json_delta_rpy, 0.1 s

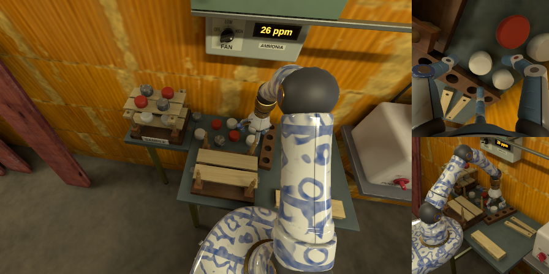R 548 121 853, -1 0 -100, 98 20 -1, 87, tips 0 -52 147, 44 26 146, -45 26 146. Base. Head 18 55. Camera 9 173 1556, 55 17 -82, 30 -95 0

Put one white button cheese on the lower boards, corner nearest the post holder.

{"arm": {"position": {"x": -0.8, "y": -0.2, "z": -1.3}, "grip": 0.57, "thumb": {"thumb_x": 0.0, "thumb_y": 5.6, "thumb_z": 0.0}, "index": {"index_x": -3.4, "index_y": -2.4, "index_z": 0.0}, "middle": {"middle_x": 3.9, "middle_y": -3.2, "middle_z": 0.0}}}
